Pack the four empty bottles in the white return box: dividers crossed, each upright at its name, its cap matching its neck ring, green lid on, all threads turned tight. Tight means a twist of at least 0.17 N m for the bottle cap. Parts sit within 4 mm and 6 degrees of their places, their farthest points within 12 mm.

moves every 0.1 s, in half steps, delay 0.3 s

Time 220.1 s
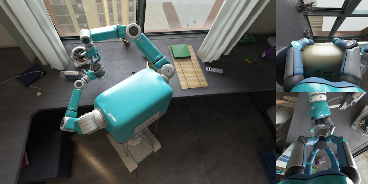C560 R430719440505600502508498600024t500480622i518500622m500517622r481500622e499664448 L436746445567492574444429543070t500543622i537500621m500461622r460500622e392763335

R503496499501520498500i467497477r534497475e499492493 Lt499490499i492508499m492509499r519507496
R503496499503528499500i467497477r534497475 Lt499490499i492508499m492508499r519507496
R503496499503528499500i467497477r534497475 Lt499490499i492508499m492508499r520507496
R503496499502522501500i467497477r534497475 Lt499489499i492508500m492508500r520507496
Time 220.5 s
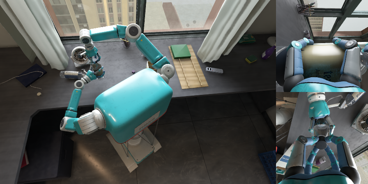C560 R430718440506600502513497599023t500480622i518500622m500517622r481500622e499664448 L436746445566493574444429543070t500544622i537500622m500461622r460500622e392763334

Ri467497477r534497475 Lt499489499i493508500m492508500r519507496
Ri467497477r534497475 Lt499489499i493508500m492508500r519507496
R503496499501504498500i467497477m500468477r534497475 Lt499490499i492508499m492509499r520507496
Ri467497477r534497475 Lt499490499i492508499m492509499r520507496
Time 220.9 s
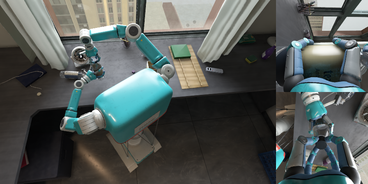C560 R430718440505600502529497596023t500480622i518500622m500517622r481500622e499663447 L436746445567493574444429544070t500544622i537500622m500460622r460500622e392763335

Ri467497477r534497475 Lt499489499i492508499m492509499r520507496
Ri467497477r534497475 Lt500494500i496503500m497505500r511503499
Ri467496477r534497475 Lt500499500i500501500m499500500r501500500
Ri467496477r534497475 Lt500501500i502500500m500498500r499500500
Ri467496477r534496475 Lt500502500i503500500m500498500r499500500
Ri467496477r534496475 Lt500503500i503500500m500497500r498500500
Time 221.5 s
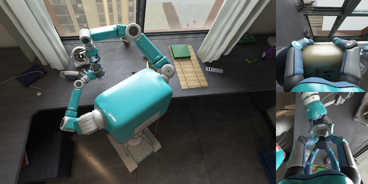C560 R430718440506600502529497596023t500480622i518500622m500517622r481500622e499663447 L436746445568492573445429544071t500544623i537500622m500460622r459500622e392763335

Ri467496477r534496475 L499496497501496498500t500506500i510500501m500493501r494500501
Ri467496477r534496475 Lt500516500i520500501m500482501r484500501
Ri467496477r534496474 Lt500526498i531500499m500472499r474500499
Ri467496477r534496474 Lt500524498i529500498m500472498r471500497
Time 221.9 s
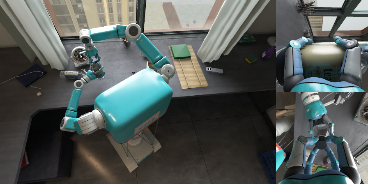C560 R430718440506600502530497595023t500480622i518500622m500517622r481500622e499663447 L436746445567492574444429544079t500548623i542500622m500456622r454500622e392763335

Ri467496477r534496474 L503498499t500510499i514500499m500486499r486500499
Ri467496477r534496475 Lt500499501i502500500m500498500r498500500
Ri467496477r534496475 Li496500502r505500502
Ri467496477m500469478r534496475 Li497500501m500503501
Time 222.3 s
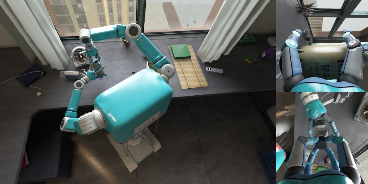C560 R431718440506600502531496595023t500480622i518500622m500517622r482500622e499663447 L435746445566492575443430543126t500575622i573500622m500427622r426500622e392763334

Ri467496477r534496475
Ri467496477r534496475
Ri467496477r534496475
R501498498i467496477r534496475
Ri467496477r534496475
Ri467496477r534496475
Ri467496477r534496475
Ri467496477r534496475
Ri467496477r534496475
